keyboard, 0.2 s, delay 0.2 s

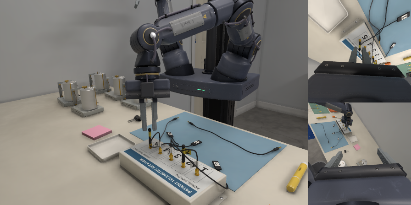R -127 -125 1021, -11 59 -80, -90 -40 -17, 110. L -22 241 533, 1 97 -26, 100 0 1, 14. Camera 346, -1 32 95, 100 4 0

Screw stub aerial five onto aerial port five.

R> a1 L> a1 q1 x8
